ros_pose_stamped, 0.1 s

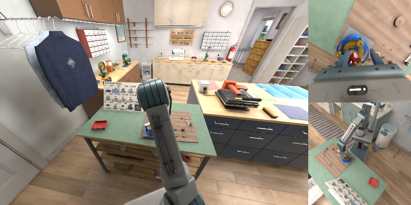R 602 -72 983, -1 1 -100, 25 -97 -1, 64. Base. Camera 23 123 1541, 78 -26 -57, -31 -95 0
pose: {position: {x: 0.6019, y: -0.0716, z: 0.9831}, orientation: {x: -0.992, y: -0.128, z: 0.003, w: 0.004}}
gripper: {position: 0.0644}
base: {forward: 0.0000, left: 0.0000, turn_left: 0.000}

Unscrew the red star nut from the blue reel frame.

pose: {position: {x: 0.5795, y: -0.0570, z: 0.9834}, orientation: {x: -0.992, y: -0.124, z: 0.003, w: 0.006}}
gripper: {position: 0.0647}
base: {forward: 0.0000, left: 0.0000, turn_left: 0.001}
